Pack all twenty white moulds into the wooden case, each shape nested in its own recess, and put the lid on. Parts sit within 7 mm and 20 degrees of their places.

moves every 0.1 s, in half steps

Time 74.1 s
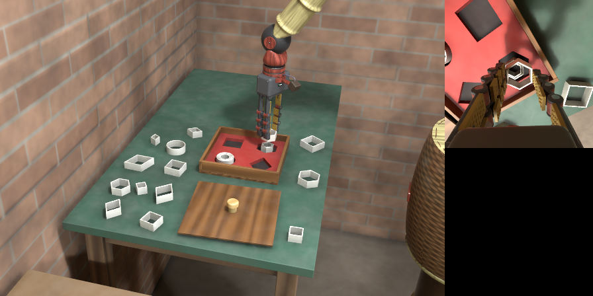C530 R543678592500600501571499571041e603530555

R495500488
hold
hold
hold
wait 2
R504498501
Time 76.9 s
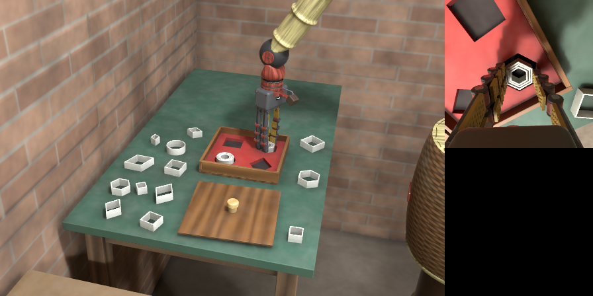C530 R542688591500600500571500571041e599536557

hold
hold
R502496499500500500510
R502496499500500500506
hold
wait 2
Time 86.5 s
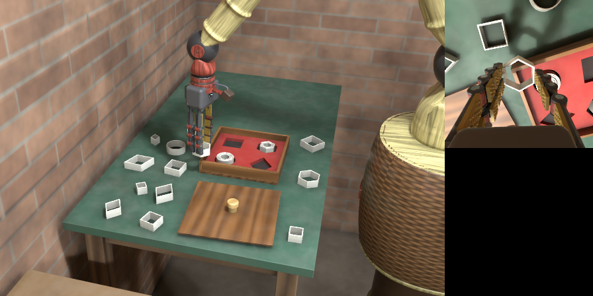C530 R495675566499600500553500585048e565529543

R598498550501512498500
R598496550501512498500
R596496548501514498500
R596498548500514500500
R596502550500514500500
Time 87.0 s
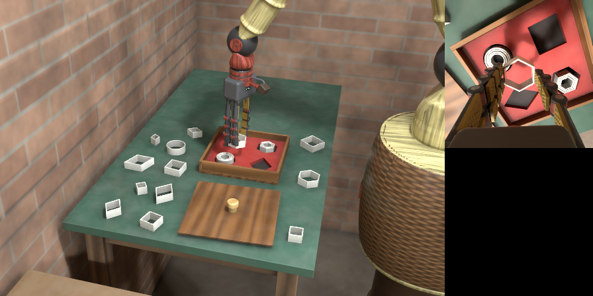C530 R521675579499600500563501578048e578522550

R594504549501512498500
R582508541501510498500
R567510533501510498500
R549510523
R529506515501504498500
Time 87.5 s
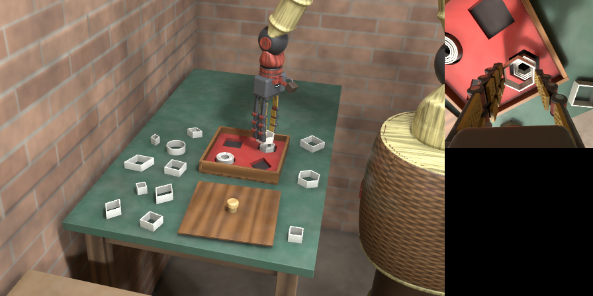C530 R541678590499600499570501571048e586520557

R515502507
hold
hold
hold
hold
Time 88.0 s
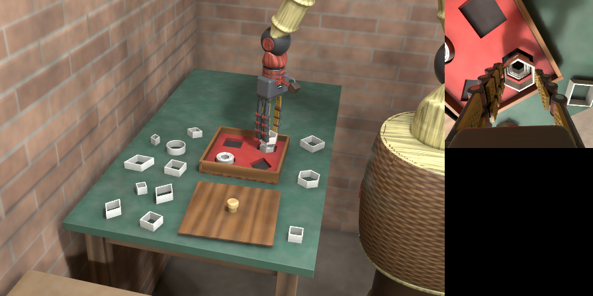C530 R543679591500600500571500571048e587520558

hold
R499496498
hold
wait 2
R502500499
R502504501502498501500
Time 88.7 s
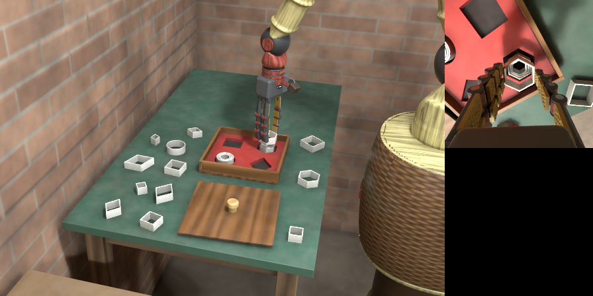C530 R542679591500600500571500571048e587521558

R502508501
R502508501500498500500
R502508499
R502508499
R502508499
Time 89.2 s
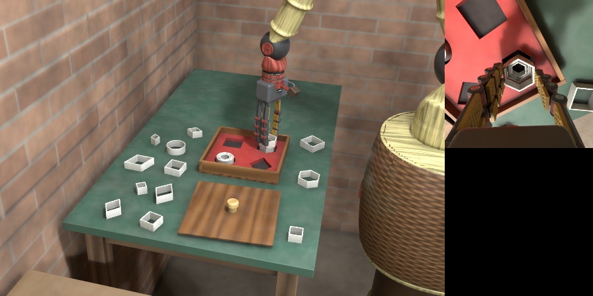C530 R542682591500600500570500572048e585522559

R500506500
R500508500
R500508500
R501508498
R502506499
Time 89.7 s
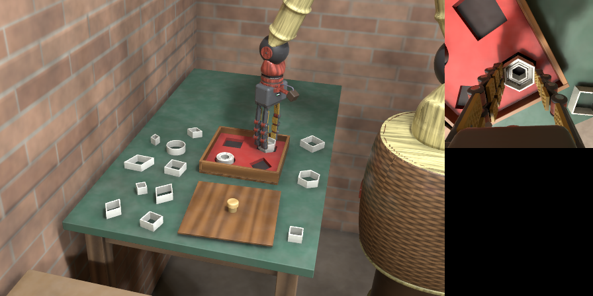C530 R542685591500600500570500572048e584524560

R502508499
R502508499
R502508499
R502506499
R500504500
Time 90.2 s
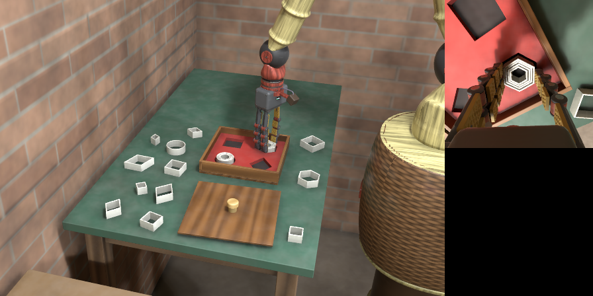C530 R542688591500600500570500572048e582526561

R500500500
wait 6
R502496499500500500510
R502496499499500502506
hold
hold
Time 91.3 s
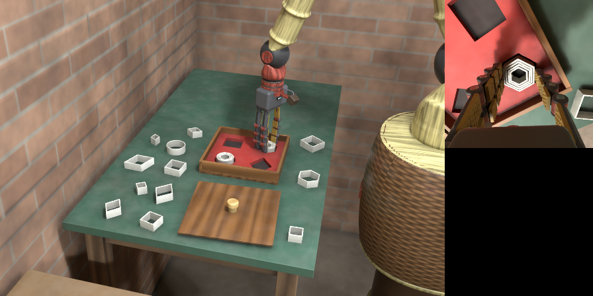C530 R542688591500600500570500571050e583527561

hold
R501498498
hold
R500490500
R502476501500500500515
R509460490
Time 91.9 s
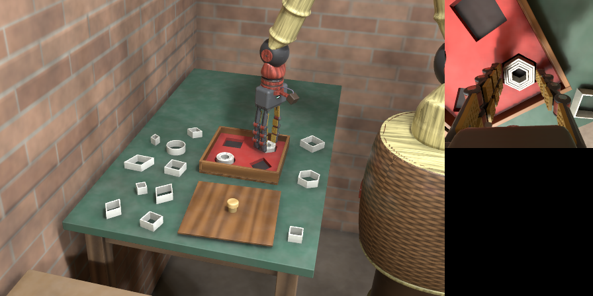C530 R542686591500600500570500572054e583525560

R521450473500502500500
R534454450
R547472426500504500500
R555490414
R555498414501504498500
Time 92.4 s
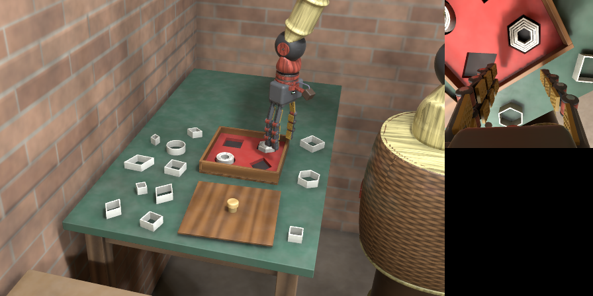C530 R552678576499600501571500570069e592515550

R557502415
R556506417498502499500
R552510424
R544512436498504499500
R533512453
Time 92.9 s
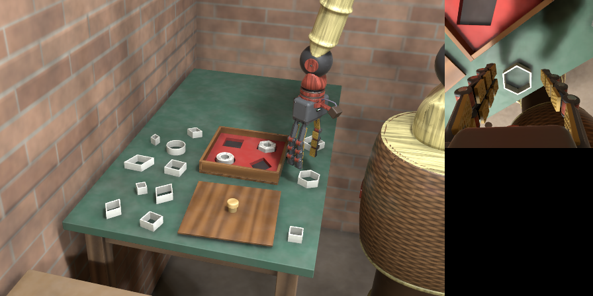C530 R564680557500600501573500568069e595512540

R522510469
R513506485
R508500494
hold
hold
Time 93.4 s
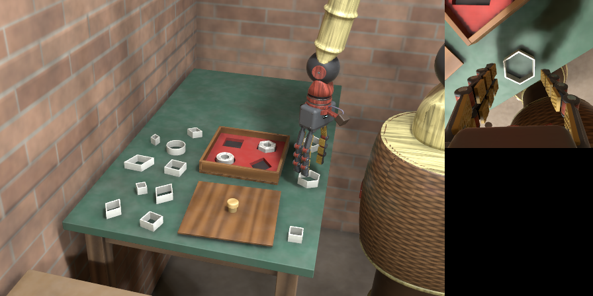C530 R568682551500600500574500568069e595513538

hold
hold
R501498502
hold
hold
R502500501
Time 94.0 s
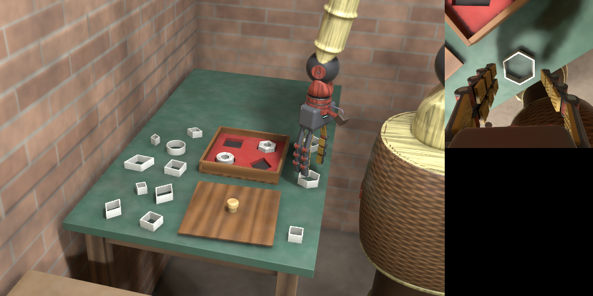C530 R568682551500600500574500567069e595513538

R504506501
R504514501
R501524502
R501530502
R504526501
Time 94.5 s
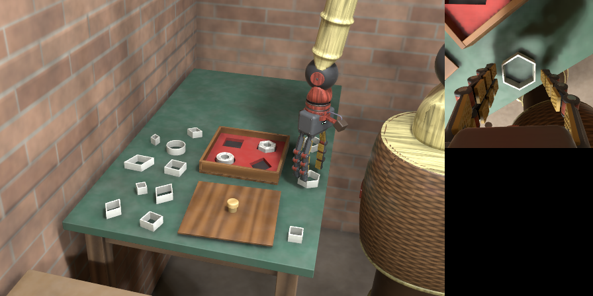C530 R568688552500600500574500567069e591517541

R504518501
hold
R502500499
hold
R502498501499500502481
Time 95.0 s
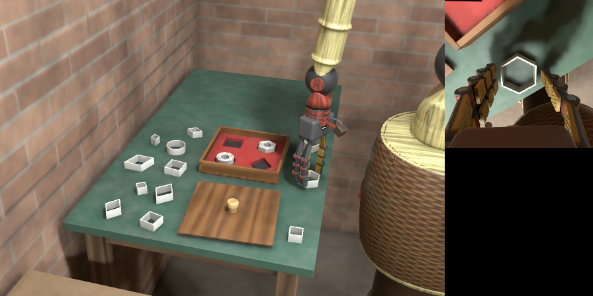C530 R568690551500600500574500568069e589519542

hold
hold
hold
hold
hold
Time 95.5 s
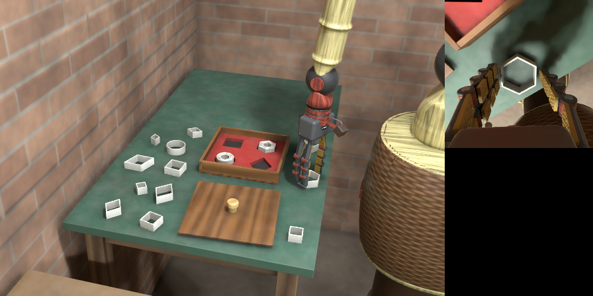C530 R568690552499600500574500568062e589519542

hold
hold
R502494501
R502484501500500500492
R501468502
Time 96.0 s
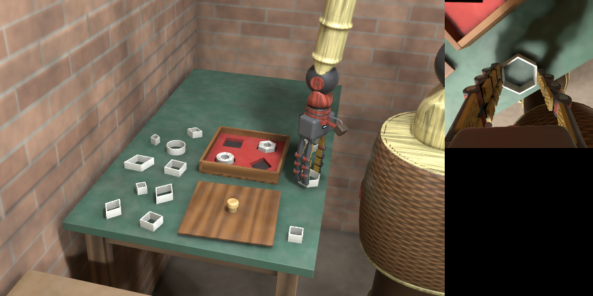C530 R568689552499600500574500567055e590518542

R498446508
R490430520500498500500
R471442548
R453464574499498498500
R441484591499498498500
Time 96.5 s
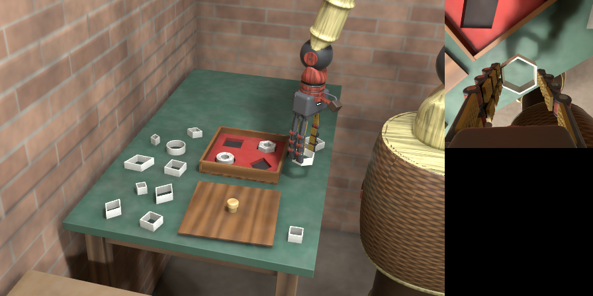C530 R564676558499600500573501568055e597510542

R440496595501496498500
R444502590502496501500
R447504586
R454506576503498503500
R460508563
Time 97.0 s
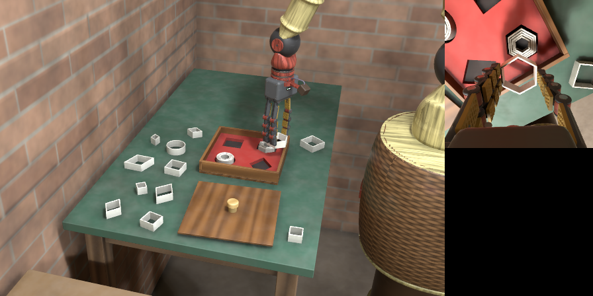C530 R547677584500600499571501570055e590517554

R472508544502498501500
R484506526
R492502512
hold
hold
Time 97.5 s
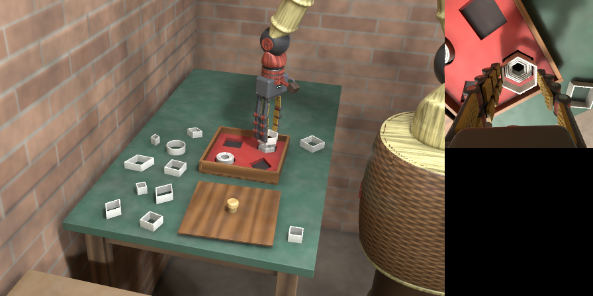C530 R542679591500600500570500571055e586521558

hold
hold
hold
R501496498
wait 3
R501500498
R501504498
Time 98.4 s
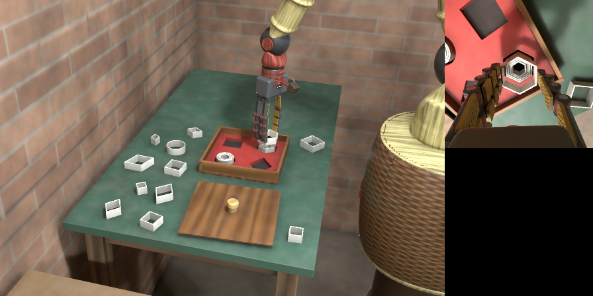C530 R542679591500600500570500571055e586521558

R502506499
R502508499
R502508499
R502508499
R501508498
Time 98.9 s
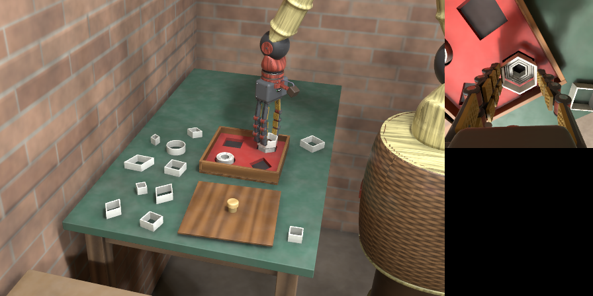C530 R542682591500600500570500571055e585523559

R501508498
R502506501
R502506501
R502508499
R502508499
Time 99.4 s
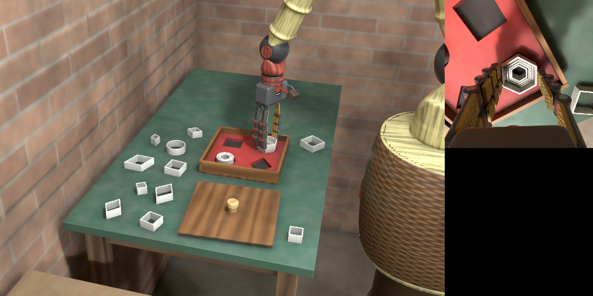C530 R542685591500600500570500571055e584525560

R502508499
R502508499
R502508499
R501506498
R501504498
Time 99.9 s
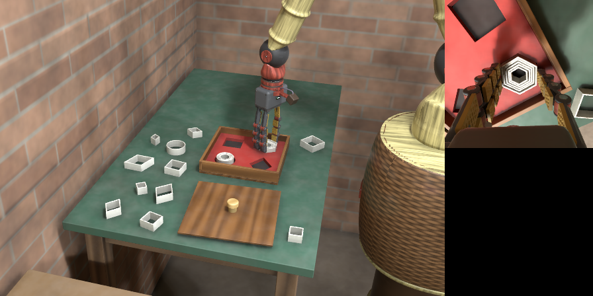C530 R542688591500600500570500571055e582527561

hold
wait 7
R502498501500500500510
R502498501500500500506
hold
hold
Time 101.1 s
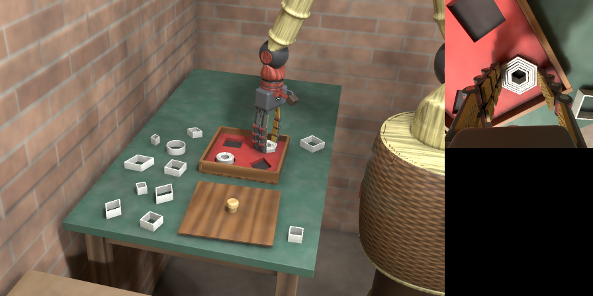C530 R542688591500600500570500571060e582527561

R501496498
hold
R502492499
R502480499
R494466498502498501510
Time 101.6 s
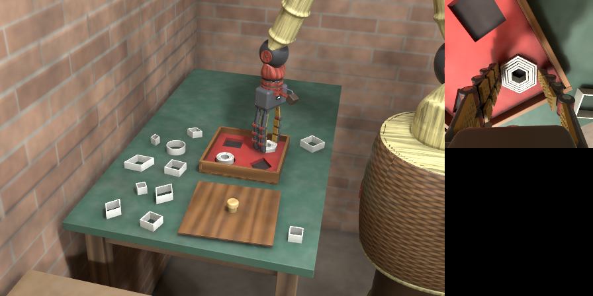C530 R542687591500600500570500571061e583526561

R477452499500494500500
R454452499500488500500
R424466502500486500500
R406486501500484500500
R398496501500484500500
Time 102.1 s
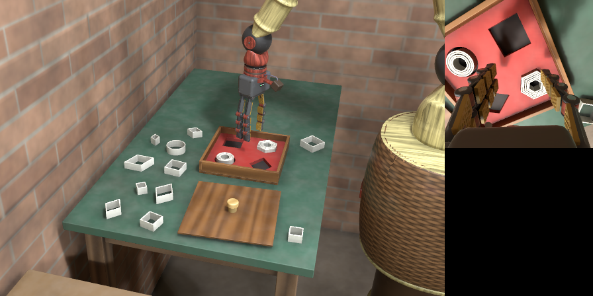C530 R527678591500600500563500578071e579524557

R399496501500484500500
R401494502499484502500
R401496502499484502500
R399498501499484502500
R399500501501484502500
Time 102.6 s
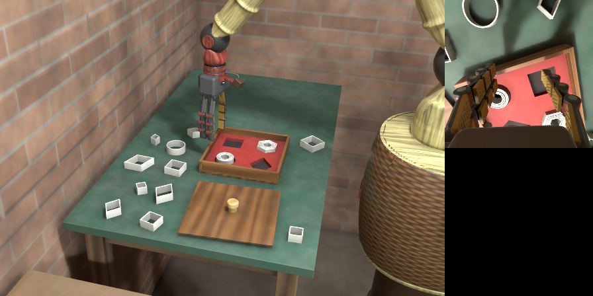C530 R502678591501600500551500586071e565535557

R401504502501484502500
R410508500499486502500
R423510500499486502500
R441510501501490502500
R460508501501494502500
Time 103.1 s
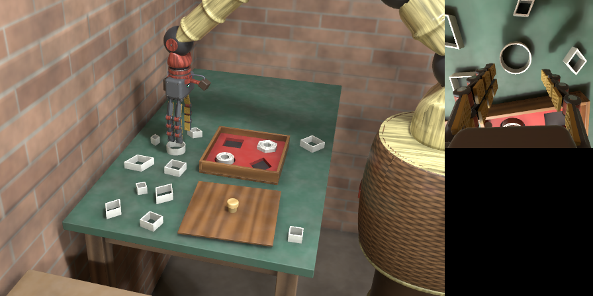C530 R476681591501600500539500592071e553549556

R479506502
R493500502
hold
R504496501499500502500
hold
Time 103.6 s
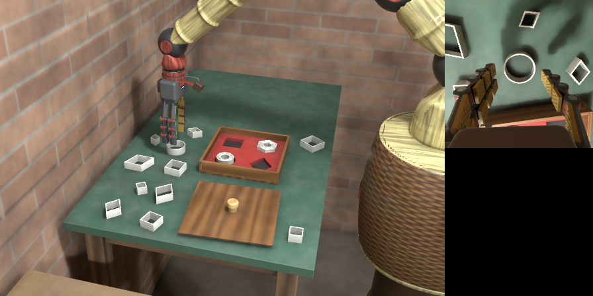C530 R472682592500600500538500593071e551551557

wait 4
R504496501
hold
hold
hold
R502504501
R502514501
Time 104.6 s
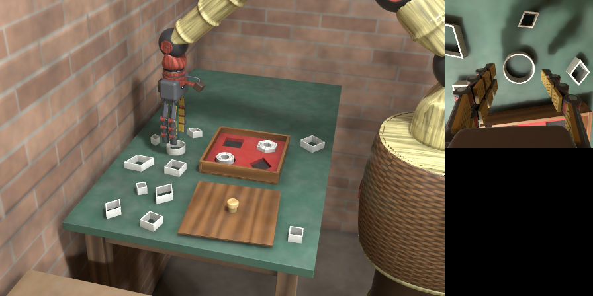C530 R473682592500600500538500593071e551551557

R502526501
R502530501
R502524501
R502516501
hold
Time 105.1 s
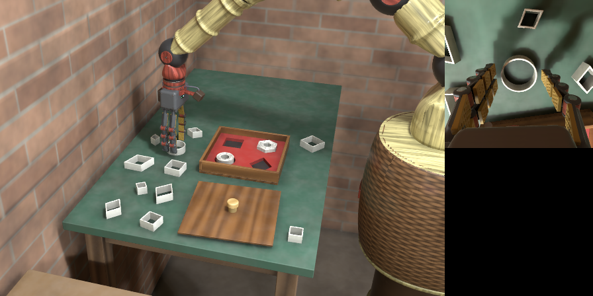C530 R472690592500600500538500593071e550556558

R502498499
R502496499500500500481
hold
hold
hold
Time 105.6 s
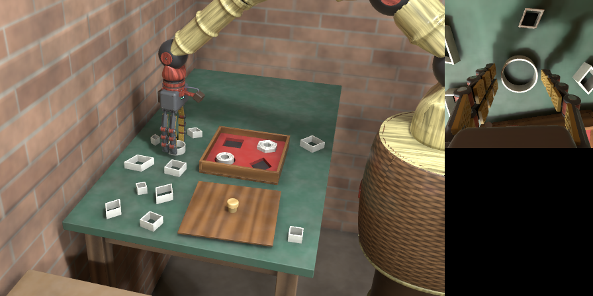C530 R472690592500600500538500593071e549557558

hold
hold
hold
hold
R502494501500500500493
R502484501500500500504
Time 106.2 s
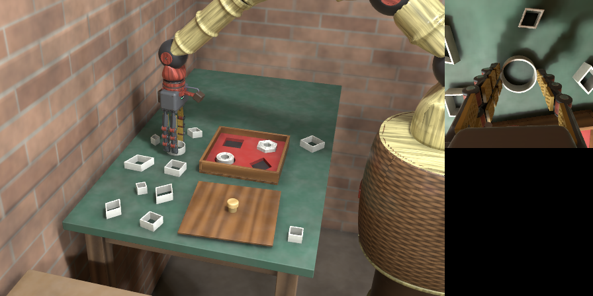C530 R472690592500600500538500593057e549556558

R504470501
R509446498499498502500
R517432491500496500500
R542438477500494500500
R570458462500492500500
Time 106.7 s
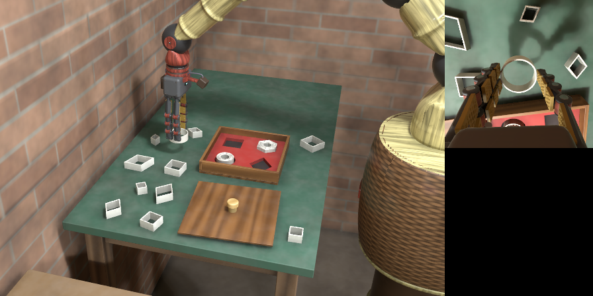C530 R476678590499600500535500594057e555545555

R587480453498492499500
R590492452499492498500
R590504452499492498500
R585506454499492498500
R577508460499492498500
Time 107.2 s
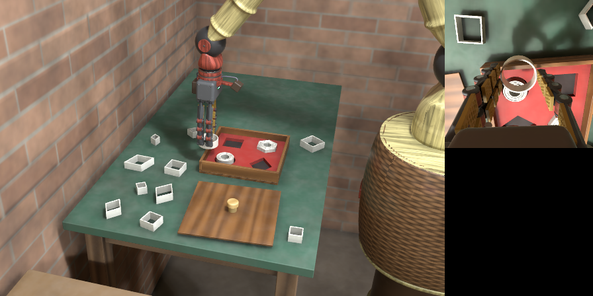C530 R497676578499600500529500596057e566530549

R562510467
R544510478500498500500
R527506487500498500500
R514500494
R507498498
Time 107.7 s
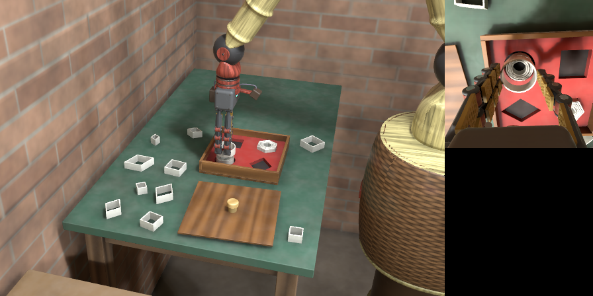C530 R510679572500600500525500597057e570527546

hold
hold
R501498502
R501502504
R501506504
R501508502
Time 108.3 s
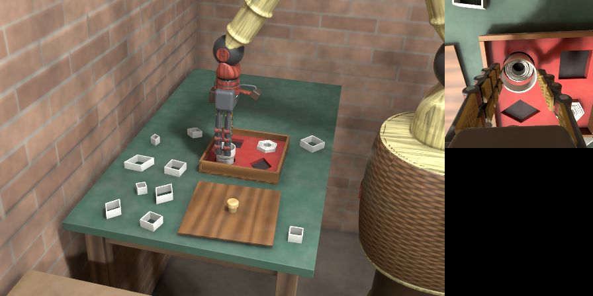C530 R510680572500600500525500597057e570528547

R502508501
R502508499
R502508499
R504508501
R504506501
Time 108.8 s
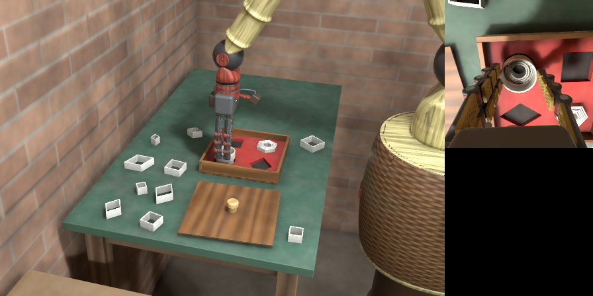C530 R510683572500600500525500597057e568530547

R502506501
R502508501
R502508501
R502508501
R502508501
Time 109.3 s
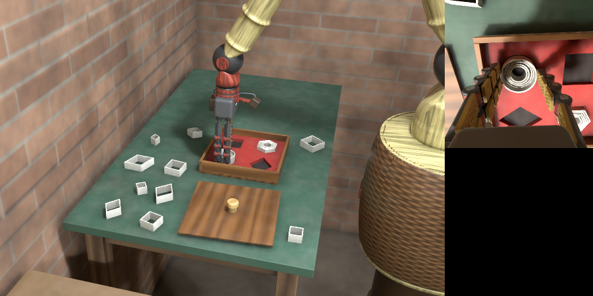C530 R510686572500600500525500597057e567531548

R502508501
R502506501
R504504501
R504502499
hold
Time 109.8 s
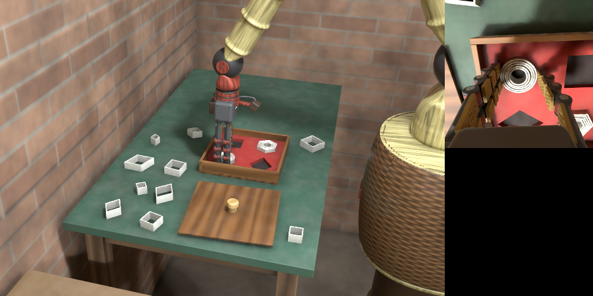C530 R510688572500600500525500597057e566533548

hold
R502498501
R502498501500500500510
R502498501500500500507
hold
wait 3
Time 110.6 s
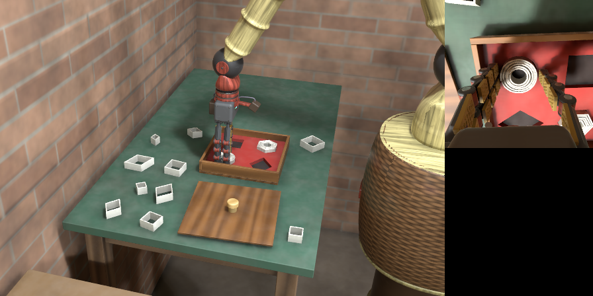C530 R510689572500600500525500597064e566533548

R504490501
R504478501
R492462506500504500472
R474448517500512500500
R451452531500520500500
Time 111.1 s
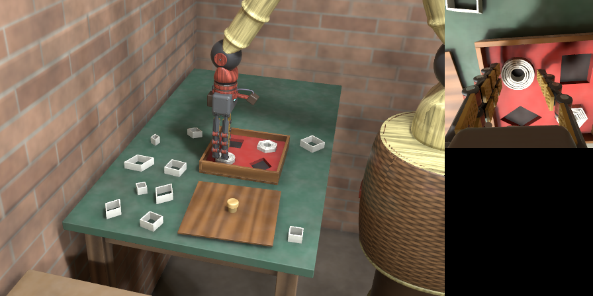C530 R507682573500600500529500596054e568530548

R428470545500526500500
R413488553498528499500
R408496556500526500500
R408498556499526502500
R411496555501528502500
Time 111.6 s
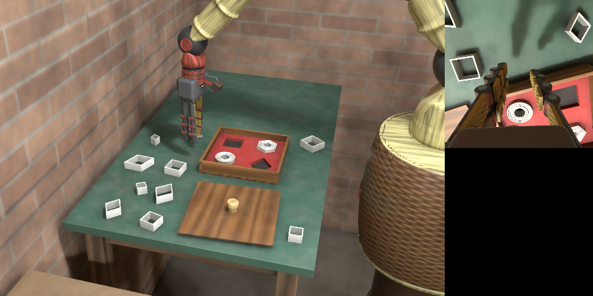C530 R487678585501600500549500587036e558541554

R412498555501528502500
R412502555501528502500
R417508552501526502500
R429512543501522502500
R444514533501516502500
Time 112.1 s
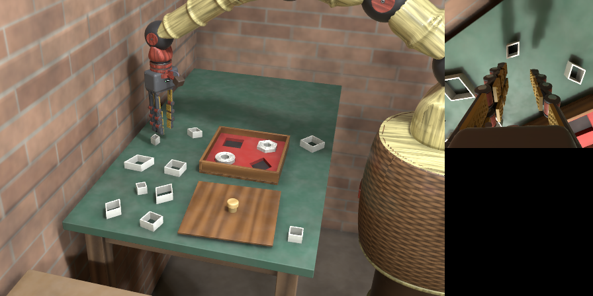C530 R461680601501600499571500571036e546563561

R464510523501510502500
R482504511
R495498503501502502500
R500496500
hold
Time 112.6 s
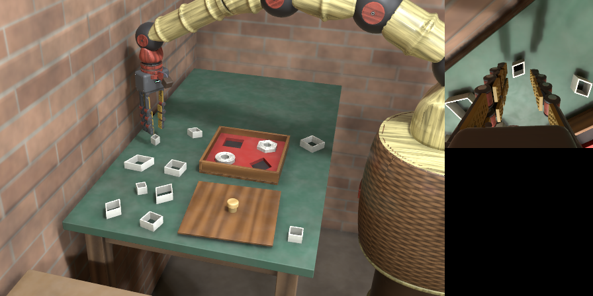C530 R455682604500600500574500567036e544571563

hold
R502504499
R502512499
R505524497
R504528499
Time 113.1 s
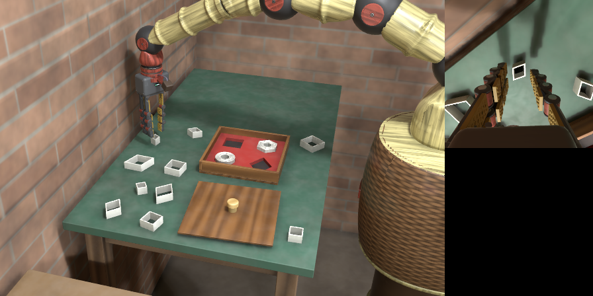C530 R455685604500600500574500567036e543573563

R504526499
R502516499
R502504499
hold
hold
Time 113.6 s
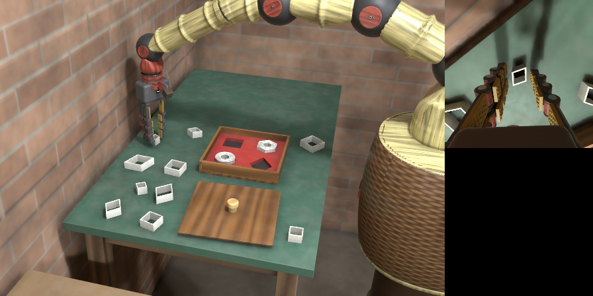C530 R455690604500600500574500567036e543576563

R504496499500500500481
hold
hold
hold
hold
hold
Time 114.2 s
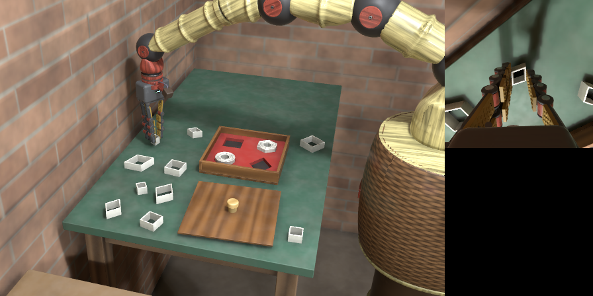C530 R455690604500600500574500567023e543576563

hold
hold
R502494499500500500491
R502480499
R504464499
R516438494499502502500
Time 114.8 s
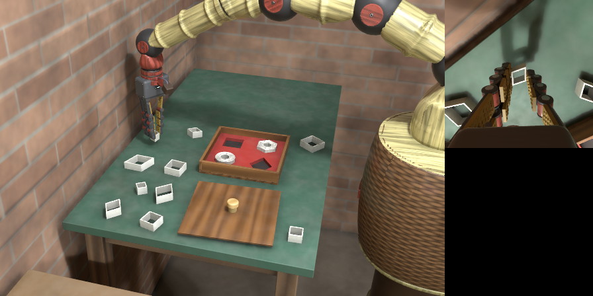C530 R455687604500600500574500567023e543573563

R534426485500506500500
R561438472500510500500
R585468459499512498500
R600488451499514498500
R603494449499514498500
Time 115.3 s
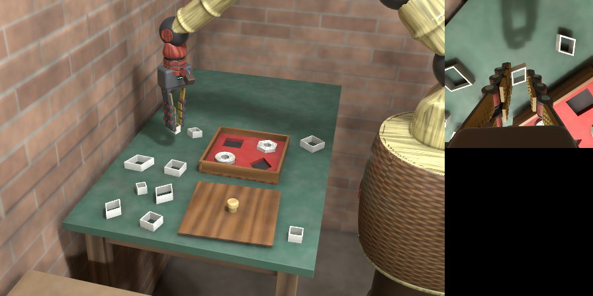C530 R475675594499600500581500559023e553548558

R605496450499512498500
R605498450499512498500
R605496450498514499500
R605498450498514499500
R604498452499512498500
